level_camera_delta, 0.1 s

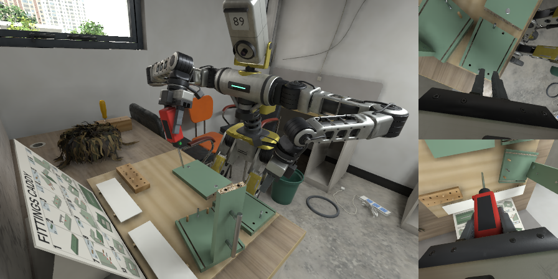R -107 261 609, -12 91 -40, 74 -19 -65, 42. L 199 400 524, -22 97 14, 55 0 84, 17. Base. Camera 533, 3 43 90, 100 -6 0

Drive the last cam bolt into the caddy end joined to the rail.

R524501471498483506490 L500500500500500500500 B500500500
